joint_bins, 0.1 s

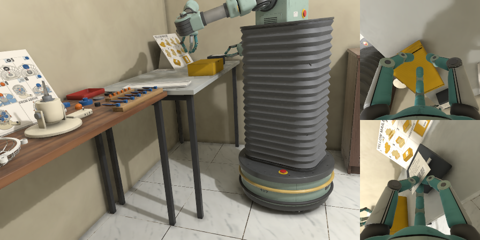R joints 5 44 -17 110 39 -27 -162, 564 -272 836, 90 36 -26, -24 -9 -97, 4, tips 0 -10 147, 8 5 147, -9 5 148. L joints 70 38 -60 108 127 -142 -44, 503 212 918, 12 4 -99, 93 34 12, 30, tips 0 23 147, 20 -11 146, -19 -12 146. Torso joints 324. Base. Camera -658 1530 1029, 67 -68 -30, -73 -68 -10

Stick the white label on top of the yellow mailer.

128 128 128 128 128 128 128 0 128 129 128 129 130 128 126 129 127 128 128 128 128 128 128 128 54 128 128 128 128 128 128 128 128 128 128 128 128 128
